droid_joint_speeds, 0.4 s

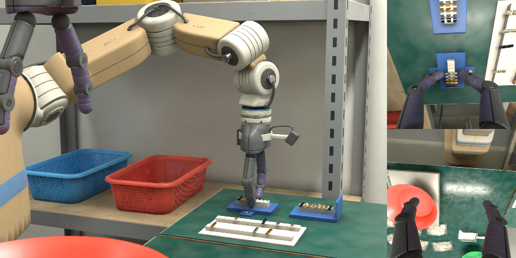R joints 168 -8 -143 70 -82 84 46, 379 -153 275, 0 0 -100, 0 100 0, 126, tips 0 -74 146, 0 74 147. L joints 140 46 -141 86 -74 28 -150, 432 455 27, 0 0 -100, -3 -100 0, 29, tips 0 23 146, 0 -22 147. Torso joints 271. Base. Camera 741 -669 355, -36 92 -16, 93 36 -1

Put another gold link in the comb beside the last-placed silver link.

[0.00, 0.00, 0.00, 0.00, 0.00, 0.00, 0.00, 0.00, 0.000, 0.000, 0.000, 0.000, 0.000, 0.000, 0.03, -0.16, 0.09, -0.05, -0.08, 0.11, 0.08, 0.74, 0.000, 0.005, 0.000, 0.000, -0.004, 0.000, 0.000, 0.000, 0.000, 0.000]
